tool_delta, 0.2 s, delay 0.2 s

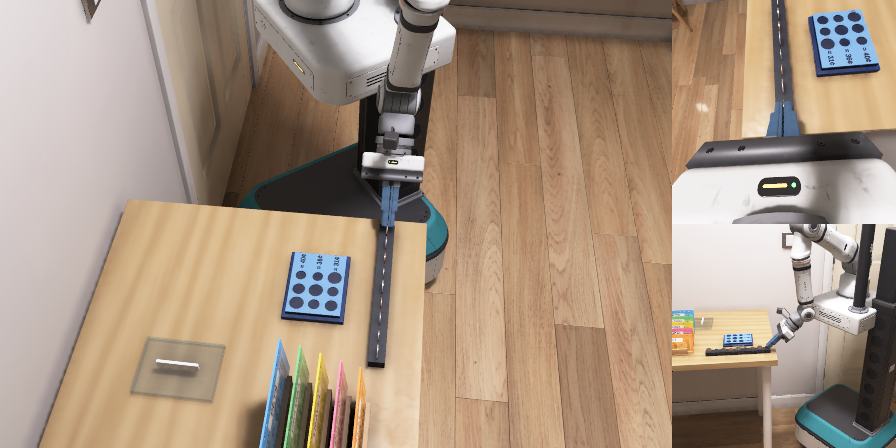R 99 1087 876, -8 69 -72, -99 -1 10, 1. Base. Camera 1123, 0 78 62, 100 0 0

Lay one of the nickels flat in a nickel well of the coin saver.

R520507492496495493499 B500500500
